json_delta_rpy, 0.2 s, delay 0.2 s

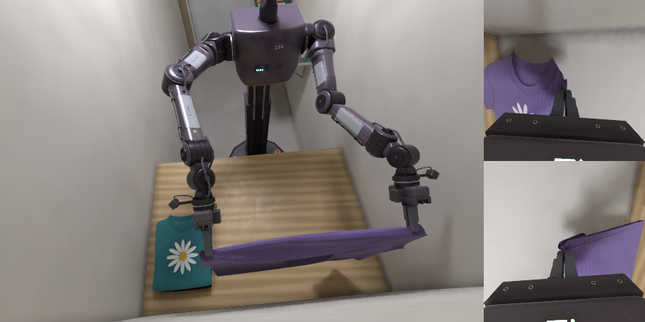R 865 -311 1343, 88 -2 -48, -48 2 -88, 3. L 879 288 1345, 88 -1 -47, 47 -1 88, 3. Base. Camera 1002 -210 2075, -50 4 -87, 13 99 -3

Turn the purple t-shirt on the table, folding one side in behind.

{"right": {"grip": 0.00}, "left": {"grip": 0.01}}
